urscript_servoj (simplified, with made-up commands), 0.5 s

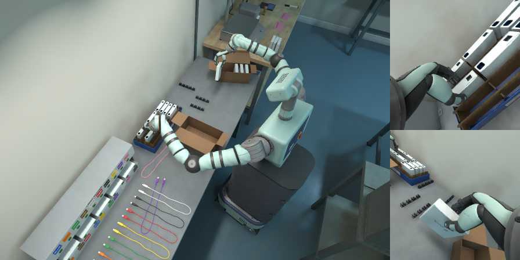R joints 81 63 -52 68 129 -83 29, 623 -247 222, -22 32 -92, 91 40 -7, 18, tips 13 23 105, 21 53 106, 6 54 105. L joints 55 58 -25 74 74 -85 53, 644 406 107, 0 -1 -100, -98 -21 0, 32, tips 12 -16 104, 20 -61 105, 5 -61 105. Torso joints 236. Base. Camera -84 922 1348, 35 -46 -81, -77 -64 3
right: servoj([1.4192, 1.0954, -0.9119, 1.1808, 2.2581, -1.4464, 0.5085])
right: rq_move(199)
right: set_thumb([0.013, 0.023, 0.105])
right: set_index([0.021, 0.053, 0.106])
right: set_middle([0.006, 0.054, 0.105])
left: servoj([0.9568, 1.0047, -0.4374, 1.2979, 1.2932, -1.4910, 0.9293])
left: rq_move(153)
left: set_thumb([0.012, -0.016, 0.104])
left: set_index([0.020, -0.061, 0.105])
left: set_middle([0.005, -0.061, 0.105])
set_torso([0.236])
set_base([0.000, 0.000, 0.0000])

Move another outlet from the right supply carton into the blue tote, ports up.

right: servoj([1.4706, 0.9476, -0.9961, 1.2207, 2.2311, -1.2378, 0.8567])
right: rq_move(246)
right: set_thumb([0.016, 0.039, 0.100])
right: set_index([0.018, 0.043, 0.103])
right: set_middle([0.005, 0.048, 0.102])
left: servoj([0.9808, 1.0086, -0.3599, 1.2414, 1.5065, -1.5417, 0.9771])
left: rq_move(152)
left: set_thumb([0.012, -0.017, 0.104])
left: set_index([0.020, -0.062, 0.105])
left: set_middle([0.005, -0.062, 0.105])
set_torso([0.237])
set_base([0.000, 0.000, -0.0004])
